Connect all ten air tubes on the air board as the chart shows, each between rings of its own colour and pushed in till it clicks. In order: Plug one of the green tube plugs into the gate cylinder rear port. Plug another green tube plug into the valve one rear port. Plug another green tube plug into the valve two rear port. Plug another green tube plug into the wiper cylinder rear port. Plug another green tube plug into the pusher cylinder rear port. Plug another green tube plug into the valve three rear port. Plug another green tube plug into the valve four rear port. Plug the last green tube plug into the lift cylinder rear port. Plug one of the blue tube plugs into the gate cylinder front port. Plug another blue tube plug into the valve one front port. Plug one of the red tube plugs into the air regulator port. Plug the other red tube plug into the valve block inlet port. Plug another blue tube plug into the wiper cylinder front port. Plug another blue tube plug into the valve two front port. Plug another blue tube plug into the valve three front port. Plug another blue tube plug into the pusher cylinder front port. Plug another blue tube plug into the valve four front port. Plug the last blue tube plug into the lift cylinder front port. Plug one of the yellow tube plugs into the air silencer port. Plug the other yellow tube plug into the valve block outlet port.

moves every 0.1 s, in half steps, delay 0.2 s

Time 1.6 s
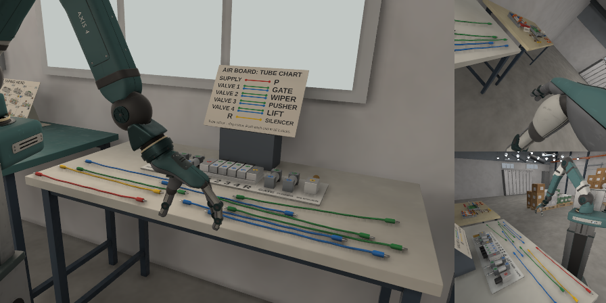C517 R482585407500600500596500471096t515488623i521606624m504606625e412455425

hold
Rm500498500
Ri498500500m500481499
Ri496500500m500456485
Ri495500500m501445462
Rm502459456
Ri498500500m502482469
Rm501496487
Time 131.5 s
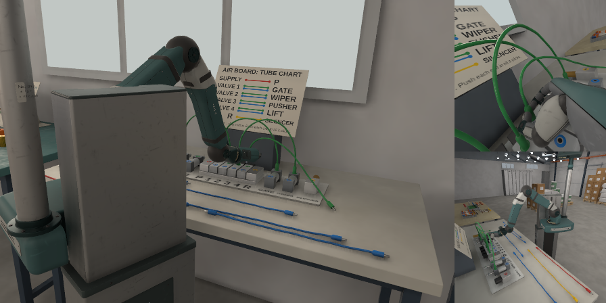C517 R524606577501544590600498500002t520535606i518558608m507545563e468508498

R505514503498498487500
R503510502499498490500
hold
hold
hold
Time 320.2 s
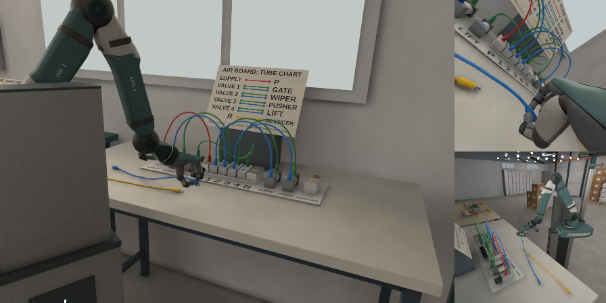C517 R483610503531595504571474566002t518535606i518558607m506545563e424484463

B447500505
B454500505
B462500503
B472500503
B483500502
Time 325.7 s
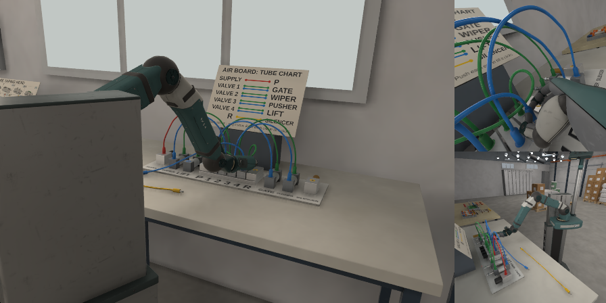C517 R519610566499544590600499501001t518535606i519558608m506545563e456521475

R499506497499500497500
R499510495500500496500
R498514496499500497500
R499518497
R499522497
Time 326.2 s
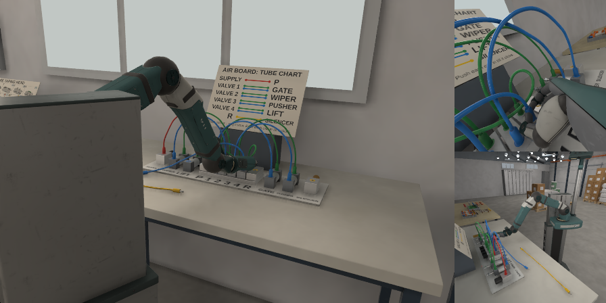C517 R519611565500543590600497502001t518535606i518558608m506545563e457522475

R498524499
R498526499
R498524499
hold
hold
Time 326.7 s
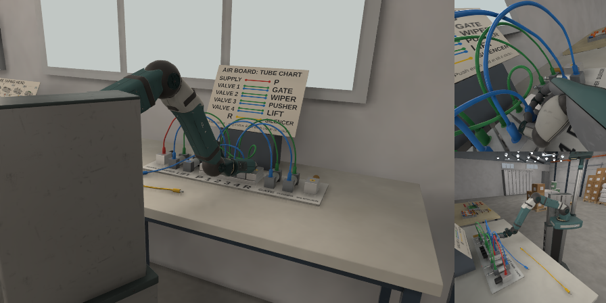C517 R519613566500543590600496502001t520535606i519558608m506545563e457524476

R497514498
R497506498
R497498498
R497494498
R498494499500500500500
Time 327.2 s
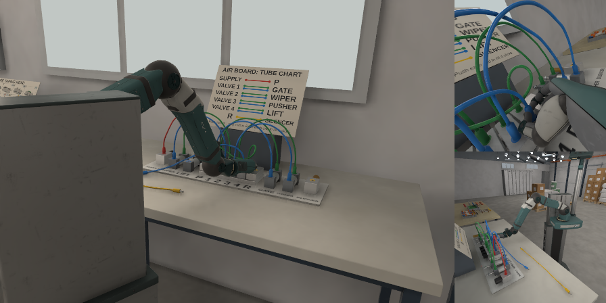C517 R519613565500544590600497502001t520535606i518558609m506545563e457523476

hold
hold
R499498497t501510495i502490494
R499500497t501500500i500499500
Rt500498500i500502500
R499500497t500495502i500504500
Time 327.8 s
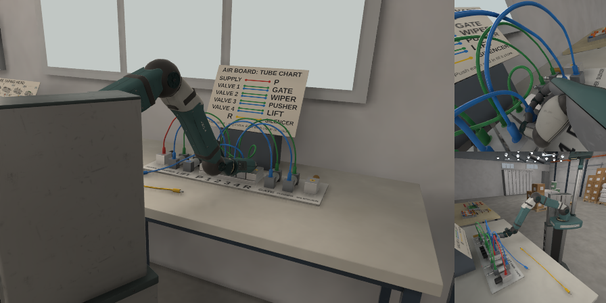C517 R519613565500544590600497502001t519535606i518558609m506545563e457523476

R500500488t499494501i499506499m500499503
R498498476500502500500i499505499m500499507
R497490463500504500500t499499499i500503499m500498507
R492480458500504500500i500500499m500500506
R484476453m500500505
